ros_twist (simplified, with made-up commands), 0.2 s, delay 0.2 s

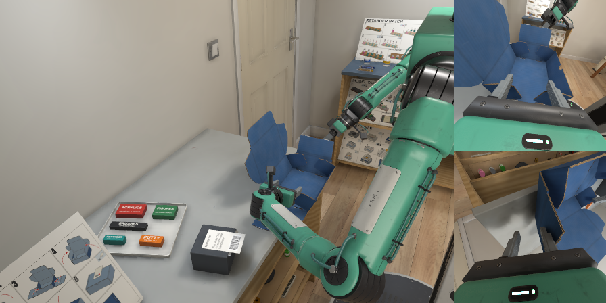R 441 -194 907, 55 48 -68, -17 86 47, 44. L 449 116 905, 3 -95 -32, -100 -2 -2, 74. Base. Camera 63 1026 1649, 49 -71 -52, -85 -53 -7

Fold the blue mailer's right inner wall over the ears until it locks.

right_twist: {linear: {x: 0.060, y: 0.064, z: 0.021}, angular: {x: -0.23, y: 0.02, z: -0.07}}
right_gripper: {position: 0.054}
left_twist: {linear: {x: 0.000, y: 0.000, z: -0.016}, angular: {x: 0.00, y: 0.01, z: -0.04}}
left_gripper: {position: 0.048}
cmd_vel: {linear: {x: 0.000, y: 0.000}, angular: {z: 0.00}}
